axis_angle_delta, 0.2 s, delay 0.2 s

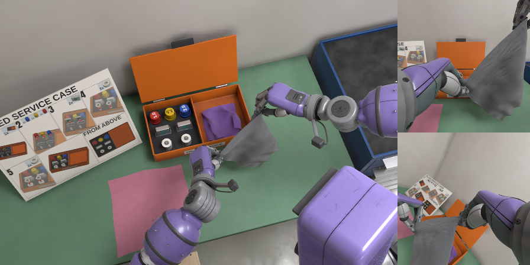R 480 -60 337, 33 36 -87, 74 47 48, 0, tips 15 41 125, 24 49 125, 7 48 126, -10 43 56. L 454 69 195, 23 -55 -80, -97 -13 -19, 0, tips 15 -40 125, 23 -49 125, 3 -47 126, -13 -47 122. Base. Camera 69 255 1300, 39 -13 -91, -38 -93 -3

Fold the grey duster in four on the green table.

right position: 0.2 -0.6 -1.4; rotation: -0.26 0.43 -0.86 14.4; thumb: 0.2 1.7 -0.7; index: -0.3 -0.9 -0.4; middle: -0.2 -0.8 -0.5; ring: 0.0 0.0 0.0
left position: 1.7 2.8 1.6; rotation: 0.96 0.09 -0.27 10.3; thumb: 0.2 -1.9 -0.7; index: -0.2 1.0 -0.3; middle: 0.2 0.5 -0.2; ring: 0.0 0.0 0.0
base: 0.0 0.0 0.0
